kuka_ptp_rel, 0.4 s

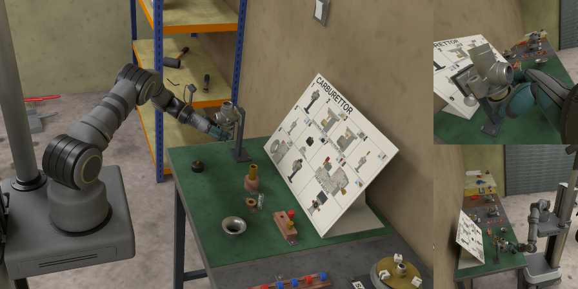R joints -46 65 15 69 -83 87 -154, 519 305 107, 89 -1 -45, 0 -100 1, 47, tips 11 11 104, 20 70 105, 5 71 105. Torso joints 578. Base. Camera 89 -865 903, 27 78 -56, 95 -29 6

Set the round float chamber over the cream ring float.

PTP_REL {A1 0.08, A2 -1.59, A3 0.09, A4 0.63, A5 0.34, A6 0.29, A7 -0.88}
GRIP(32.2)
SET_thumb({thumb_x 1.7, thumb_y 0.2, thumb_z -0.1})
